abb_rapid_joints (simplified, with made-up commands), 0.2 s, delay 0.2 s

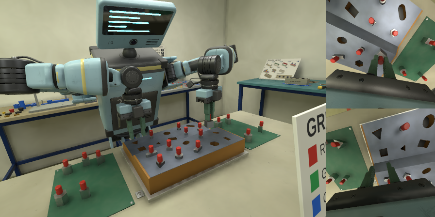R joints 129 32 -98 118 -80 84 -96, 410 -101 121, 0 0 -100, -1 100 0, 34. L joints 134 43 -104 111 -78 85 -102, 465 195 135, 0 1 -100, -23 97 1, 15. Torso joints 420. Base. Camera 945 -258 378, -85 43 -29, 47 88 -7
T_ROB_R: MoveAbsJ [129.0,31.9,-98.3,117.8,-80.1,83.9,-96.1], v10, fine, tool0;
T_ROB_R: g_MoveTo 34.1;
T_ROB_L: MoveAbsJ [134.3,43.2,-104.5,110.9,-77.7,84.7,-101.6], v10, fine, tool0;
T_ROB_L: g_MoveTo 15.4;
Set_torso [420.1];
Set_base [0.0,0.0,0.0];

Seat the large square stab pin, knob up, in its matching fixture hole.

T_ROB_R: MoveAbsJ [129.4,48.5,-100.3,129.3,-82.4,84.8,-97.2], v400, fine, tool0;
T_ROB_L: MoveAbsJ [134.5,29.5,-103.3,110.9,-75.4,81.2,-83.4], v300, fine, tool0;
T_ROB_L: g_MoveTo 11.3;
Set_base [-0.2,-0.1,0.0];
